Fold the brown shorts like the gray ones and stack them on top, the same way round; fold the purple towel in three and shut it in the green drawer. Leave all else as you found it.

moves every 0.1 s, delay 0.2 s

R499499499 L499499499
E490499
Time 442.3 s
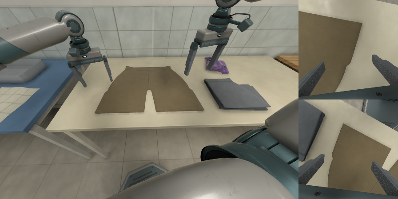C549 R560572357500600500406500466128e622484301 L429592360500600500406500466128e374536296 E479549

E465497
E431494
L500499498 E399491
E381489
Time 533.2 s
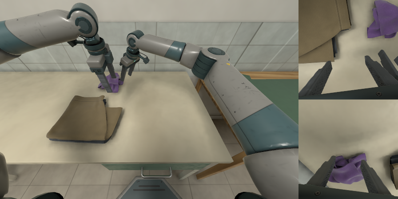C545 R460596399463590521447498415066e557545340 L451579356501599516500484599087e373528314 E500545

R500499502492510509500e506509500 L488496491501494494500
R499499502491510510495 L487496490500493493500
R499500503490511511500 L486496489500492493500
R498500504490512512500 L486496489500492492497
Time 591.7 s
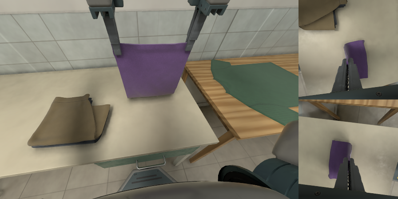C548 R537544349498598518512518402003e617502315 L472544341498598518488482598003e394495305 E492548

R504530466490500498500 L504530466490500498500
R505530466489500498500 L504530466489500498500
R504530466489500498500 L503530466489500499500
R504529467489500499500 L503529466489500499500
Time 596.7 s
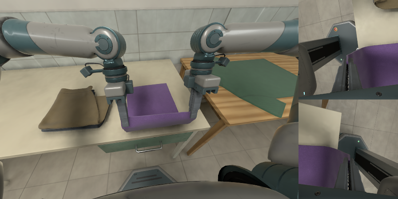C548 R543589306504593464511463408003e624526322 L477589297505593464489536592003e389524317 E492548

R496503522496500499500 L497503519496500500500
R496504523496500499500 L497504520495500500500
R496506523494500499500 L496507521494500500500
R496508524493500499500 L496509522492500499500
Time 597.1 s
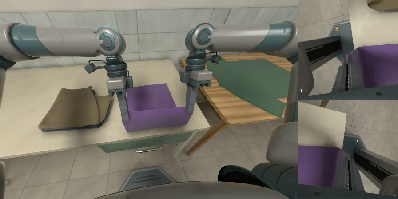C548 R542590314505591459511458410003e621529324 L476590304506591459489542590003e389528318 E492548

R496512525491500499500e484512514 L495512523491500499500
R495514525491500499500 L496514523491500499500
R496516525491500498500 L496516523491500499500e505523507
R496517524491500498500 L496517522490500498500e507521507
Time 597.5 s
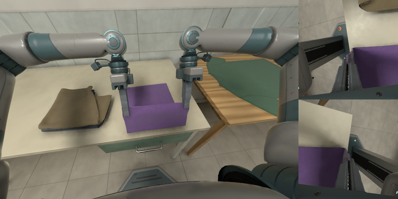C548 R541593321506587451511450414003e617533328 L475593311506587451489550586003e389535320 E492548

R496518523490500498500 L496518521490500498500e507524507
R496518522490500498500 L496518519490500498500e510524508
R496517520490500499500 L496518518490500499500
R496516519490500499500 L496517516490500499500
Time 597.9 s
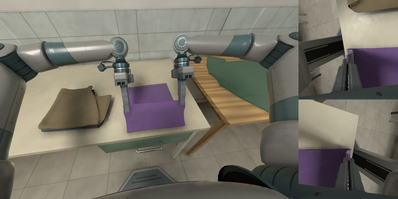C548 R540599329507581441510441420003e612538333 L474599318508580441490559580003e392542322 E492548

R497515517490500499500 L497516514490500499500
R497515516490500498500 L497515513490500499500
R497515514490499498500 L497515512490500499500
R497515513491499498500 L497514512491500498500
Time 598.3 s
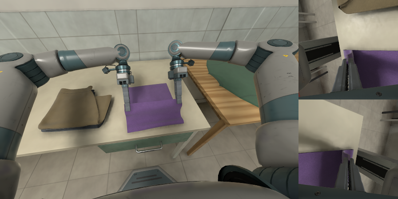C548 R538605336508572431509431428003e606544337 L473605324509572431491569572003e395549324 E492548

R498515513492499499500 L498515511492500499500
R498515512494499499500 L498515510493500499500
R498515511496499499500e479509509 L498515510495499500500
R498514510498498499500e480504508 L498515509498498500500
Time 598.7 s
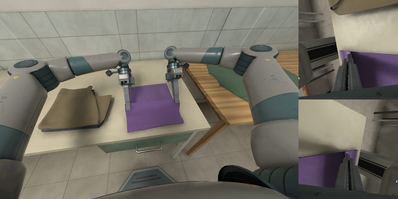C548 R538610340510565425509424435003e599549340 L473610328510565425491576565003e399556326 E492548

R498513510e482501507 L498514508
R498512509500497500500e484498505 L498513507500498500500
R499509506 L499508505500498500500
L499505502
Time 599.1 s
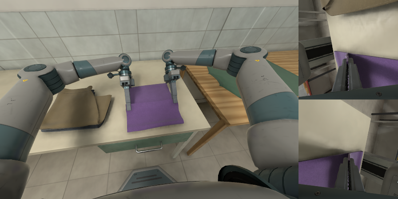C548 R537614343511564424509423436003e594550342 L472614331511564424490577564003e401559326 E492548

hold
hold
hold
hold
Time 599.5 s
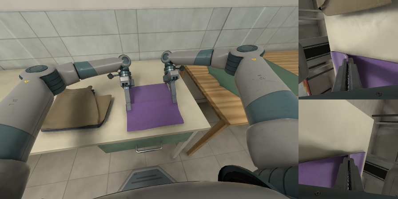C548 R537615344512564425510424436003e593549343 L472615332512564424489577564003e401560326 E492548

L500499499
R501499499 L501499499
hold
hold
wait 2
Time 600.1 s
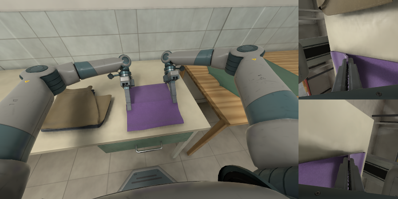C548 R538615344512564424510423436003e593549343 L472615332512564424489577564003e401560326 E492548

R499493501500500500524 L499493502501500500524
R498486504501500500527 L498487505501500500527e504491502
R497480511502500500500 L497480511502500500500e506485503
R496478517504500500504e487482503 L496478516503500500503
R495479523505500501500e484483504 L495479523505500501500
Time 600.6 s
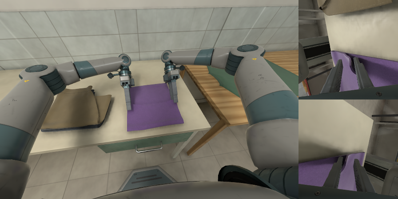C549 R537613345512565425510424436030e592547343 L472613333512565425489576564030e401558327 E492548

R495482527506500501500e481480504 L495482527506500501500
R495487528508500501500e483483503 L495487529508501501500
R495492528511500502504 L495492528511501502504
R495495527514500502500 L495496528514500502500
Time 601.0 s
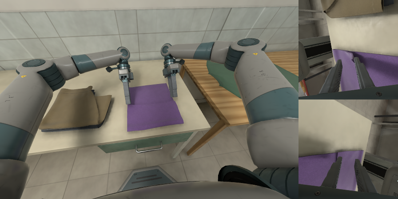C548 R536607353512569428511427432034e588541344 L471607340512569428489573568033e404552328 E492548

R495497527515500503500 L495497527515500503500
R494497526516500503500 L495497528516500503500
R494498527517500503504 L495498527517500503505e502482500
R494498526517500503500 L496498528517500503500
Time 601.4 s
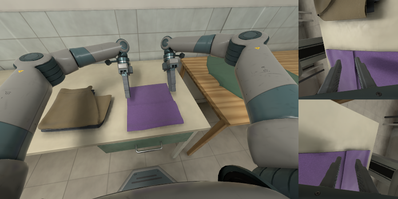C548 R535606362510578439512438423038e587537343 L469606349510578439488562577037e405548328 E492548

R494498526517500503500 L496498527517500503500
R494498525517500503500e502487497 L496499526517500503500
R494499525517500503500e503489497 L496499526517500503500
R494500523517500503500 L495501524517500503500
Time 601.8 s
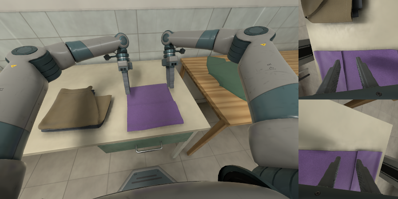C548 R533606371507588454514453413042e589534342 L468606359507588454486547587042e405542327 E492548

R495502522517500503503 L496502524517500502500
R495505520516500503500 L497506522516500502500
R496509519515500502500 L497509521516500502500
R496512518514500502500 L497512519515500502500
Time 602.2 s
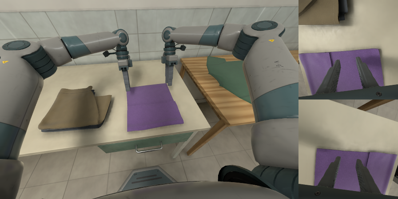C548 R531606378505596471515471406045e592531341 L467606367505596471485529594042e403539326 E492548

R496514517514500502500 L497513517514500502500
R497515515513500502500 L497514515513500502500
R497514513512500502500 L498514514512500502500e497501499
R498513511511500502500 L498514512511500502500
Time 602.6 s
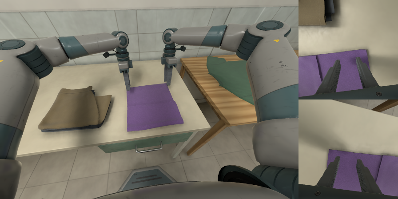C548 R530610384503599486516486402045e594531340 L466610373502599487485514598042e401539326 E492548

R498512509510500502500 L499512510509500501500
R498508506 L499508507506500501500
hold
hold
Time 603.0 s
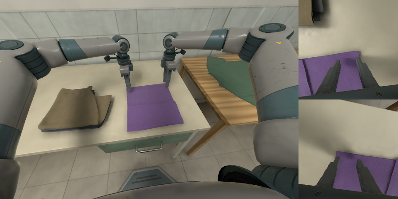C548 R529615388501600498516498401045e597533339 L466615377501600498484502599042e399539325 E492548

hold
R500499499
hold
R500501499e497500501 L499501498
R500505500e497501501 L498505497501499500500
R499509500500499500500 L497510496501498500500
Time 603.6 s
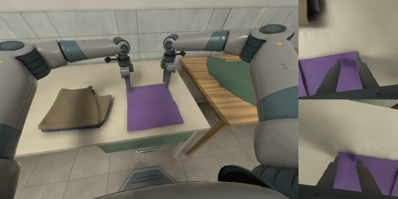C548 R529616389500600500516500401045e597533339 L466616378500600500484500599042e400540325 E492548

R499512500 L497512496
R499511500500498500500 L498511496
R499507500501499501500 L499506497500499500500
hold
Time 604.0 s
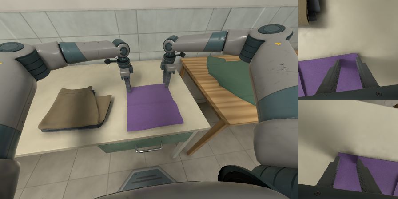C548 R529619389500600500517500401045e596534340 L465619377500600500483500599042e398541325 E492548

hold
R500499498500500500497
hold
R500499499
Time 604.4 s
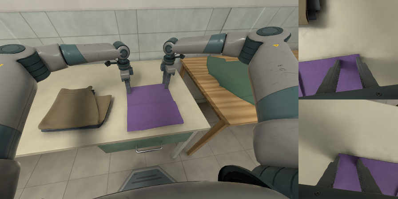C548 R529620390499600500518501402045e597535340 L465620377500600500482500598042e398542325 E492548

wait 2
L500500499
R500501499500500500503 L500502499
R500502499 L500503499
R500504499 L499504499
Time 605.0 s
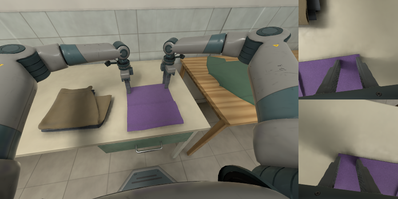C548 R529620389500600500518500402042e597535340 L465620377500600500482500598042e398542325 E492548

R500504499500500500497 L499504499
R500504499
R500504498500500500492 L499502498500500500493
R500503497 L500502497
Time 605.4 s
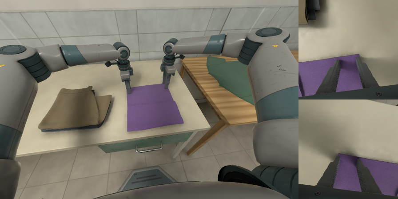C548 R529621390499600500518500402042e597535340 L465621377500600501482499598042e398543325 E492548

R500503496500500500492 L500503496500500500492
R501503495 L500503495
R501503495500500499492 L500502495500500500492
R501502494 L500502494
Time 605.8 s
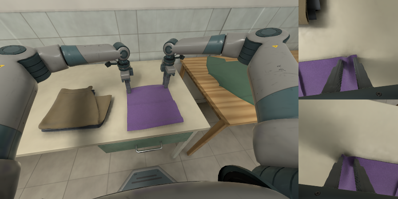C548 R529621389499600500518500402028e597535340 L465621377500600501482499598027e398543325 E492548

R501503495500500499493 L500502494500500500494
R501502494500500500500 L500503494
R501503494500500500494 L500503494499500500494
R502502493 L501502494
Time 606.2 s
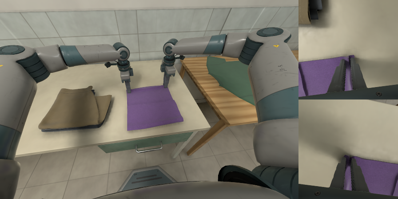C548 R529621388500600501518501402013e598535340 L465621376500600501482499598013e397542325 E492548

R502503494 L501502494
R502503494 L501502493
R501502495
L500503495500500500500
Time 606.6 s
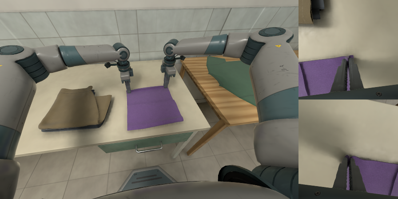C548 R530621387500600501518501402007e599535339 L466621375500600501482500598006e397542325 E492548

hold
hold
hold
R501497497500500500500 L500497497
